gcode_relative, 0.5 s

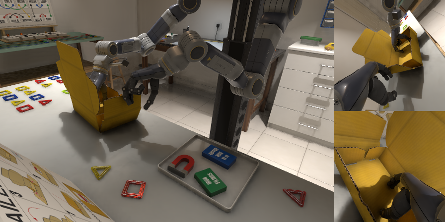R 598 -217 816, 0 1 -100, 93 38 0, 63, tips 14 5 124, 24 84 125, 7 82 124, -10 41 65, -21 39 58. L 586 23 917, 36 -1 -93, -44 88 -18, 38, tips 15 -20 124, 24 -73 125, 6 -73 126, -10 -40 66, -21 -39 60. Base. Camera 961 498 1209, -65 -60 -47, -69 72 3

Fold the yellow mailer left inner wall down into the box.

T1 G91 G1 X0.0 Y0.0 Z0.0 A0.0 B0.0 C0.0 S60.8
T2 G91 G1 X-0.8 Y-67.6 Z8.5 A-1.7 B-0.8 C-6.1 S37.8
T2 M100 (index) -0.1 -0.6 1.0
